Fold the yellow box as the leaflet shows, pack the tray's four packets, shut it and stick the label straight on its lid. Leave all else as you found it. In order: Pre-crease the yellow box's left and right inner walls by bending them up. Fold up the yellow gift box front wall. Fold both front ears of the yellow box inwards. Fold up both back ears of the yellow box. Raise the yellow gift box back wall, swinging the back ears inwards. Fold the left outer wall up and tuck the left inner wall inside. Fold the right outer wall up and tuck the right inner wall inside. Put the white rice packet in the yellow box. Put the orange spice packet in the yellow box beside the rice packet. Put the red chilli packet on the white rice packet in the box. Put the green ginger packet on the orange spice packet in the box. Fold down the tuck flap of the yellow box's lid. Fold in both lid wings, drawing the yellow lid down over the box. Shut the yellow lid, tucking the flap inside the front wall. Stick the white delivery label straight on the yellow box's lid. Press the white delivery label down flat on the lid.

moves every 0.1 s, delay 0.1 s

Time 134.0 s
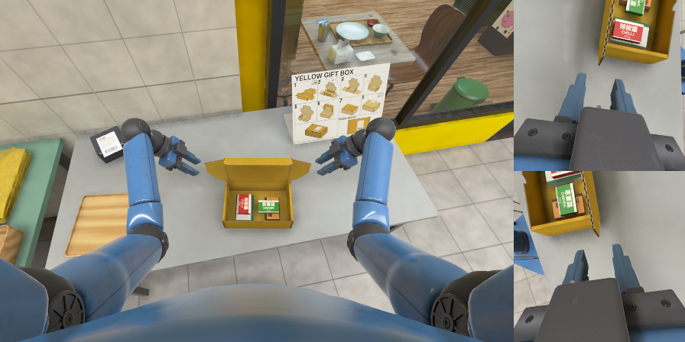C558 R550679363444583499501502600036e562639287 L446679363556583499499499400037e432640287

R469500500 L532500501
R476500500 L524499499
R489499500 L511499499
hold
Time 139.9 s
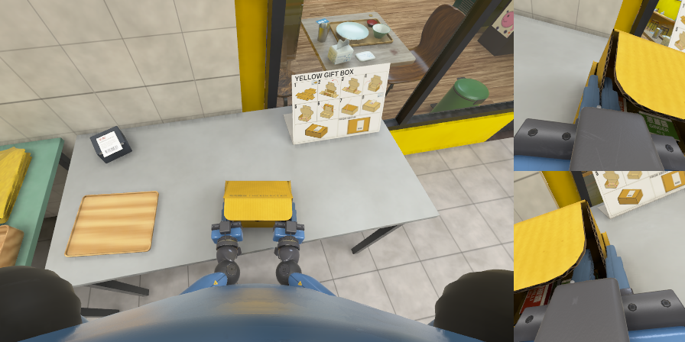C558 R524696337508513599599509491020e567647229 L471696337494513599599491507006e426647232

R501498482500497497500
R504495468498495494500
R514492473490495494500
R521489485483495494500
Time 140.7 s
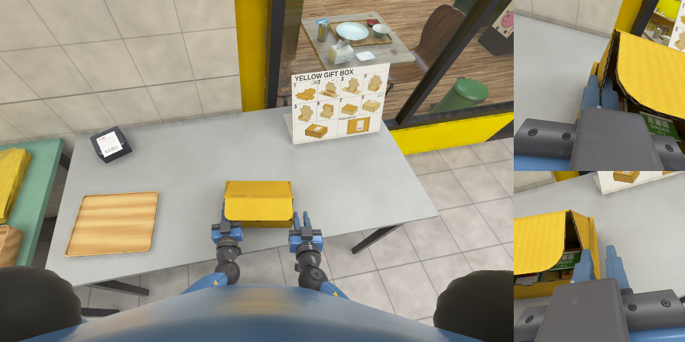C558 R535689325500543590600495502020e575638208 L472696337494513599599491507006e426647232

R508489500488494493500
R506489500489493493500
R505487500489491490500
R503484501488488487500
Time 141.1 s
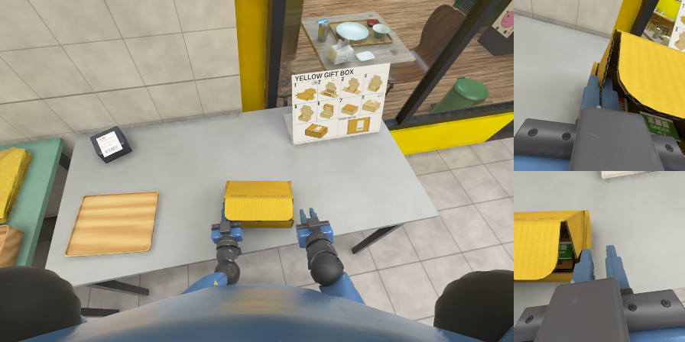C558 R538685325497556582598487512020e568637203 L471696337494513599599491507006e426647232

R500483501487486486500
R499482501488485486500
R499482501488485486500
R498483501488486485540
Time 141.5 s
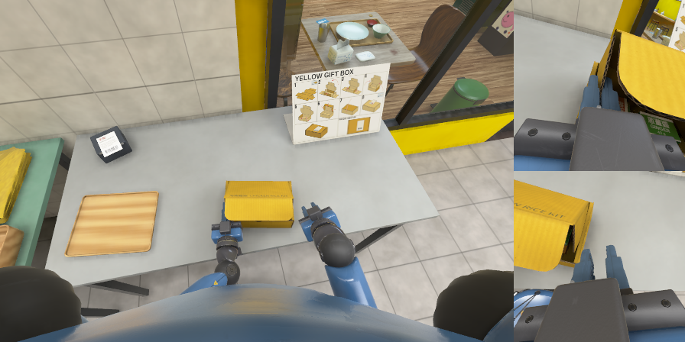C558 R538677325494572570589472536020e561640206 L472696337494513599599491508006e426647232

R496485502489485486500
R492486502490485486500
R486490501491484487500
R478493501491482488500
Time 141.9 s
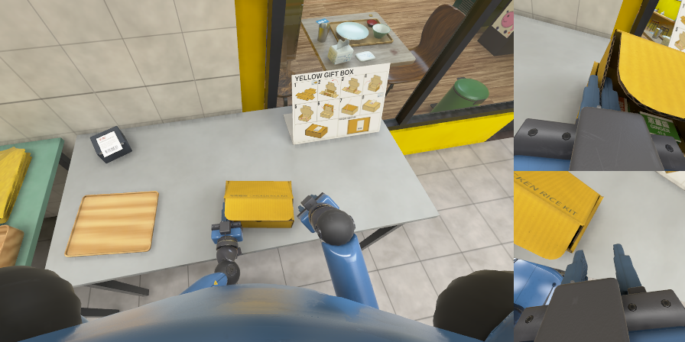C558 R535670326497583556570462560045e559645218 L471696337494513599599491508006e426647232

R472497502492482488500
R466500502494481489500
R463500501494480490500
R464500501494480490500
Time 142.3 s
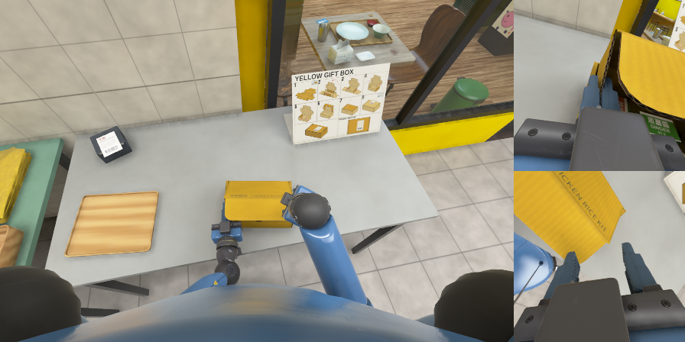C558 R521669326497589546542460581060e557649233 L471696337494513599599491508006e426647232

R464501501494481490500
R464502502494481491500
R468507503492484493500
R474513504490489495500 L500500500500500500514
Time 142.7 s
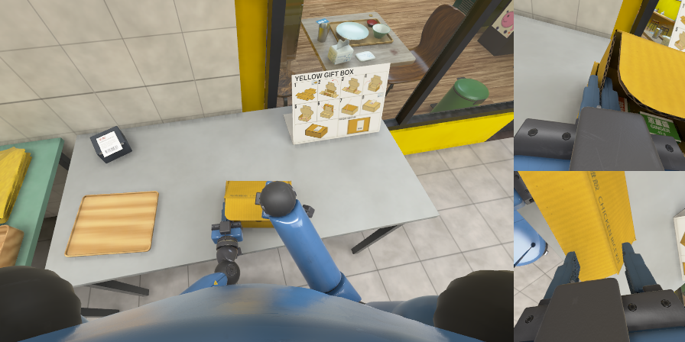C558 R505670327499593536510464593060e550650247 L472696337494513599599491507006e426647232

R482519504490494497500
R489522505490498500500 L500500499
R494515503493499501500 L499498486499502502500
R498505501 L497496469498505505500
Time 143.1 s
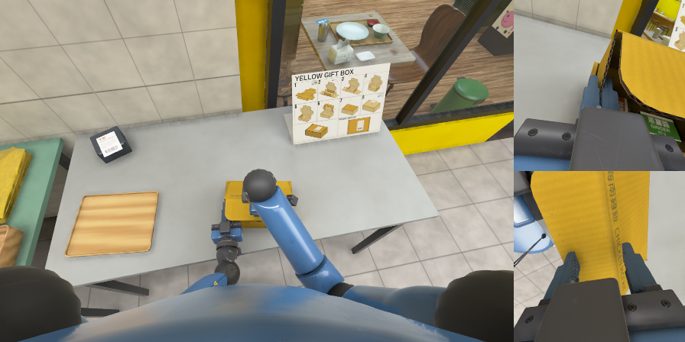C558 R498678329500598521501479598060e543649256 L471696336494513599599491507012e426647231

L491495472491505504500
L487494486482504501500
L487493496479503499500
L490494500481502499500
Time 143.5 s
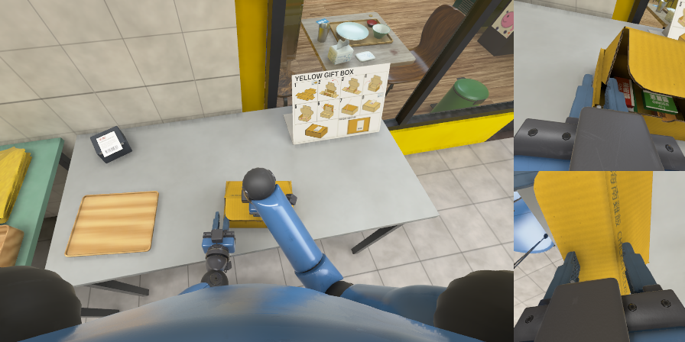C558 R498679329500598521501479598060e543649257 L467694327500532595600496501020e415642223

L491495502483502499500
L491496502483502499500
L491495501483502499500
L490495501482502499500
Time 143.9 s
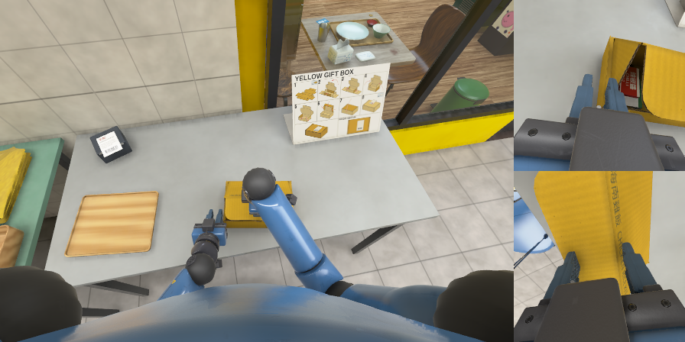C558 R498679329500598521501479598060e543649257 L462691327503556583600494500020e420640212

L489496503479502498500
L489496508477503498540
L491498516476503498500
L493500526477503498500
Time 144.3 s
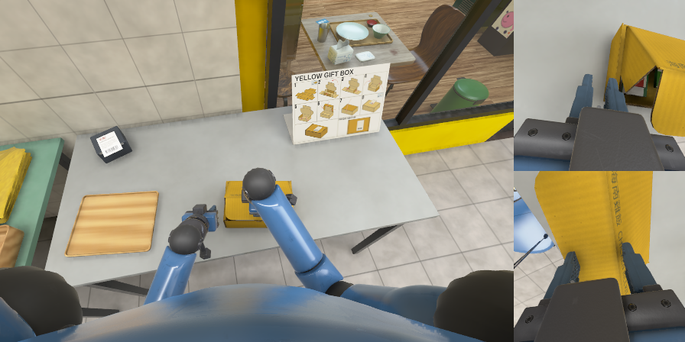C558 R498678329500598521501479598060e543649257 L457689331507579561600492499020e434643214

L495503538479503499500
L496505546481502499500
L496505548482501499500
L497505548482501499500
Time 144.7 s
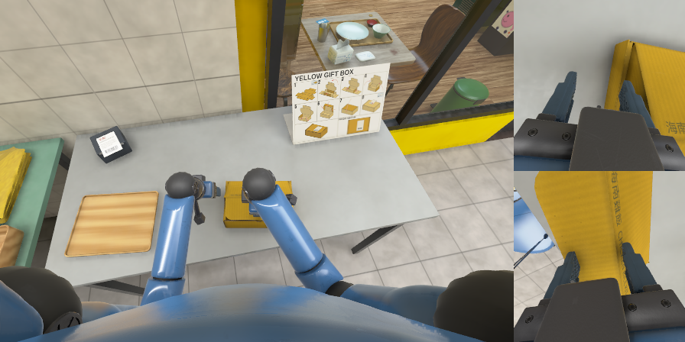C558 R498678329500598521501479598060e543649257 L455691348511593534599489498060e442650245

L501505547482502499500
L510507541484502499500
L526511529487501499500
L539516517491501500500
